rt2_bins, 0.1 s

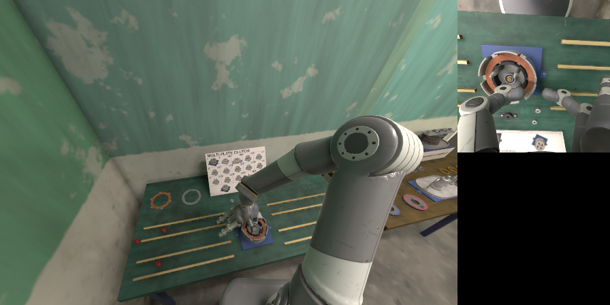R 410 94 102, 0 1 -100, -22 97 1, 30, tips 0 -28 158, 30 123 158, 0 26 161, -30 125 157. Base. Camera 26 159 865, 78 2 -63, 3 -100 0

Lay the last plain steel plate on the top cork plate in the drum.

0 128 128 132 127 128 128 203 128 128 128 128 128 128 128 128 128 128 128 128 128 128 128
